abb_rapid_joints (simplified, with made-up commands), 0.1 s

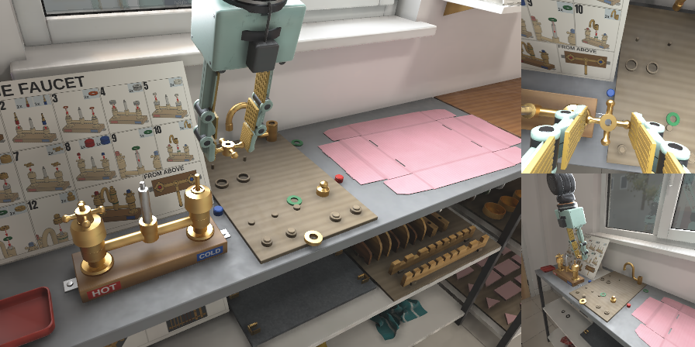R joints -38 38 123 -52 12 88, 614 380 990, 26 -1 -97, 0 -100 1, 58. Torso joints 231. Camera 109 617 1303, 71 -42 -56, -48 -87 5
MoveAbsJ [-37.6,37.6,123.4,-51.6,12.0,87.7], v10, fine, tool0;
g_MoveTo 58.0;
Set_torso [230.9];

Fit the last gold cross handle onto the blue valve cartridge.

MoveAbsJ [-40.3,37.9,120.2,-39.8,14.4,78.4], v500, fine, tool0;
g_MoveTo 50.5;
